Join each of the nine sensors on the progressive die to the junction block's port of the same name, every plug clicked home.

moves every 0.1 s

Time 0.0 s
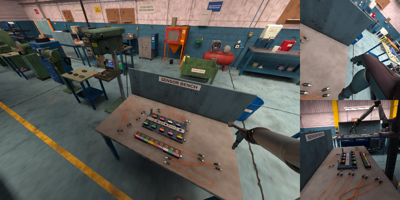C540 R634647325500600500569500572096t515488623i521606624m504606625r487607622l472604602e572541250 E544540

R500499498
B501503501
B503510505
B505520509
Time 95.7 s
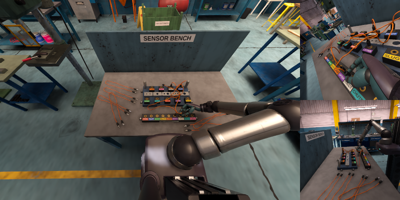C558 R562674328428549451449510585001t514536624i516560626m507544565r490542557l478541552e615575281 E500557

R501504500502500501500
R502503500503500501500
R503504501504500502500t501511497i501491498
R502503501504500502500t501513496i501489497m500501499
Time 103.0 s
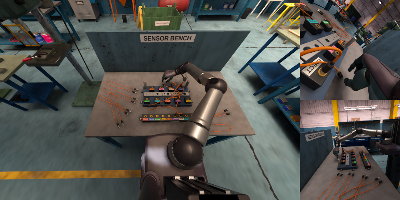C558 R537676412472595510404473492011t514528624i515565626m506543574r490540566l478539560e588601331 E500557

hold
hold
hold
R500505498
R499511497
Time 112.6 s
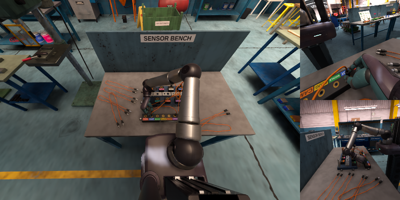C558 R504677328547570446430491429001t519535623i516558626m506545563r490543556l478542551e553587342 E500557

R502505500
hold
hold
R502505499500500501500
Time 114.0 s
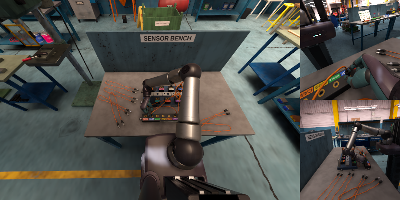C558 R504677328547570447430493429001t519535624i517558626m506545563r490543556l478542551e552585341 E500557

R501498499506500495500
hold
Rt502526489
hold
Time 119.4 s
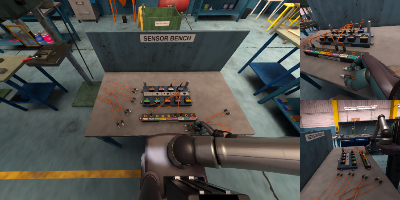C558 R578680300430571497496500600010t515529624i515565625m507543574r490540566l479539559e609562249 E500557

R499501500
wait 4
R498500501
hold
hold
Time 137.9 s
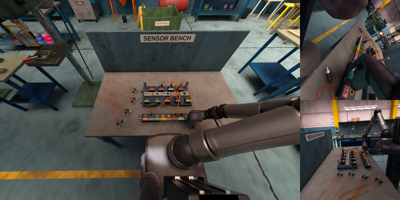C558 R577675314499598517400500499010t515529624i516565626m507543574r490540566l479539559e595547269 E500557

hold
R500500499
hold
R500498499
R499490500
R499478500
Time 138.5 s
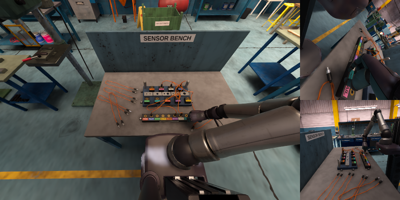C558 R577675314500598518400500499010t515529624i516565626m507543574r490540566l479539559e594546269 E500557

R499464500499500500500
R499453499498500500500
R499445500497500500500
R499441500496500500500
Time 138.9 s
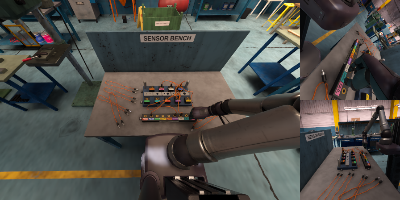C558 R577661314500599516400500499010t515529624i516565626m507543574r490540566l479539559e582537265 E500557

R500441500496500500500
R500443500496500500500
R500451500
R499461500498500501500
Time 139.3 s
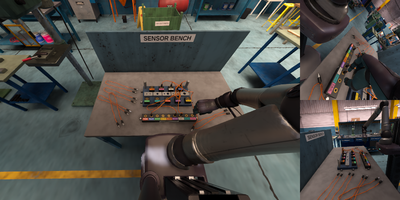C558 R577642314501599512400501499010t515529624i516565626m507543574r490540566l479539559e565530262 E500557

R499476500
hold
hold
hold
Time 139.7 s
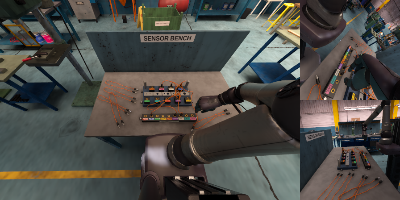C558 R577636314500599511400500499010t515529624i516565626m507543574r490540566l479539559e561529262 E500557

hold
hold
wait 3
R500500500 B498503500
B492514500
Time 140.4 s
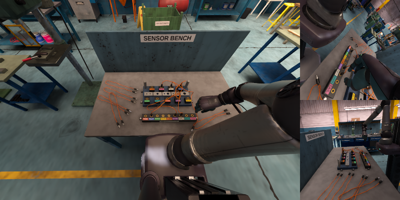C558 R577636314499599511400500499010t515529624i516565626m507543574r490540566l479539559e560529261 E500557

R499500499 B485528500
R496499497500500499500 B479540499
B475546499
B475546500
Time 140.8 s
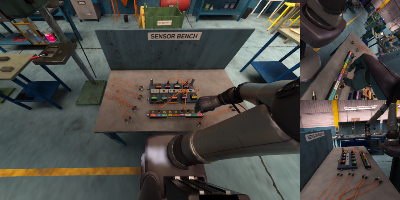C558 R577636314500599510400500499010t515529624i516565626m507543574r490540566l479539559e563529263 E500557

B479539500
B486527500
B494512500
R504501502
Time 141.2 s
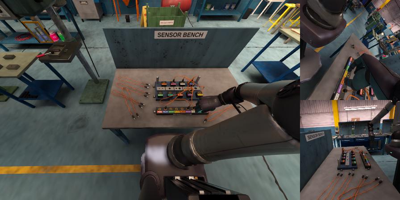C558 R578636314500599511400501499010t515529624i516565626m507543574r490540566l479539559e562529262 E500557

hold
hold
hold
hold
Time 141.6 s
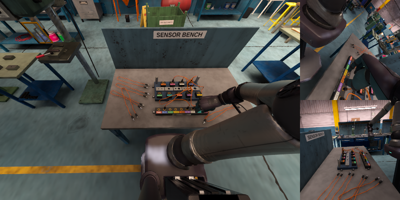C558 R577636314500599510400500499010t515529624i516565626m507543574r490540566l479539559e561529262 E500557

hold
hold
hold
R500498499500503499500
R500496499501505498500
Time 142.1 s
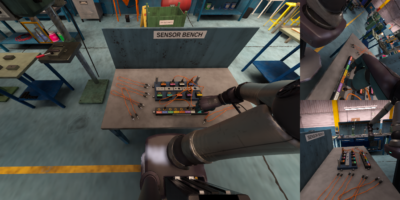C558 R577636314500599510400500500010t515529624i516565626m507543574r490540566l479539559e560529262 E500557

R500494499501508498500
R501494499501508498500
R502495500501509498500
R504496500502510497500
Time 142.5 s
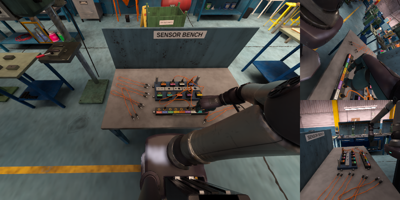C558 R578634314504599511400503509010t515529624i516565626m507543574r490540566l479539559e556528261 E500557

R505497501502511497500
R506497501501512496500
R506497501501513496500
R507498501501514496500
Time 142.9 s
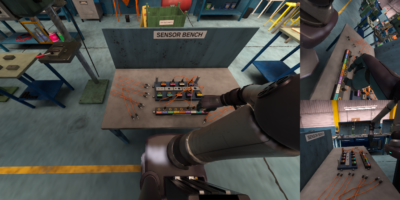C558 R580633315510599512403507522010t515529624i516565626m507543574r490540566l479539559e550527260 E500557

R508498501501514496500
R508498501501515496500
R509498502501516495500
R509499502501517495500
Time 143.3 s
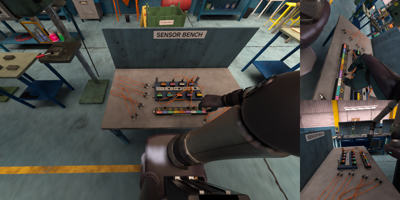C558 R582633315515598511408510537010t515529624i516565626m507543574r490540566l479539559e545526260 E500557

R511499503501519494500
R511499503500520494500
R512499503500521494500
R512499503500522494500
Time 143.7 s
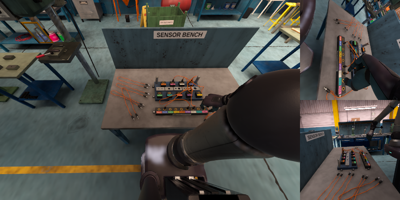C558 R586632316524597507419516556010t515529624i516565626m507543574r490540566l479539559e539526260 E500557

R513500503499523494500
R514500504499523494500
R514500504499523494500
R514501505499523494500
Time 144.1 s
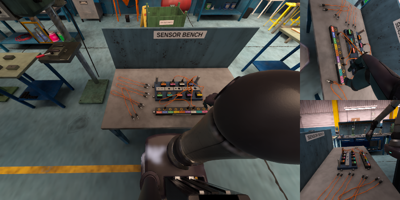C558 R592632317532595497440522577010t515529624i516565626m507543574r490540566l479539559e535526260 E500557

R514502504498523494500
R514503504498524494500
R514504504498524495500
R514505504498524495500
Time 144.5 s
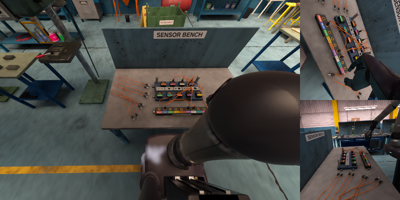C558 R596633318536592486466527590010t515529624i516565626m507543574r490540566l479539559e533526259 E500557

R514507504498523496500
R513508504498523496500
R513509504498524496500
R512510504498524496500
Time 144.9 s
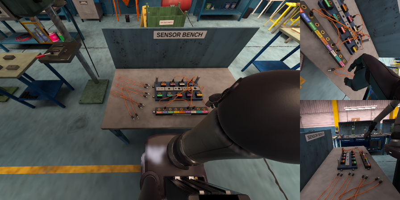C558 R601636319534590473492531595010t515529624i516565626m507543574r490540566l479539559e537526260 E500557

R511511504499524496500
R510512504499524496500
R509513503499524496500
R509513503499524496500
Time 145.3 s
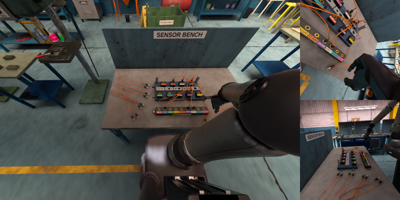C558 R604640320529588463520533592010t515529624i516565626m507543574r490540566l479539559e546526261 E500557

R508514503499525496500e529504510
R508514503499525496500e529504513
R508514502499525495500e528505515
R507514501499524495500
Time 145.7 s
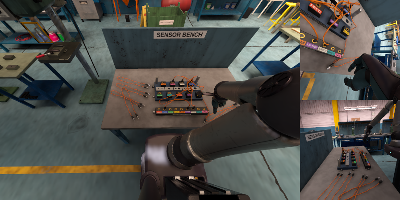C558 R606645320521586454546533583010t515529624i516565626m507543574r490540566l479539559e556528265 E500557

R506515501500524495500
R505515501500524495500
R505515501500524495500
R504515501499524495500
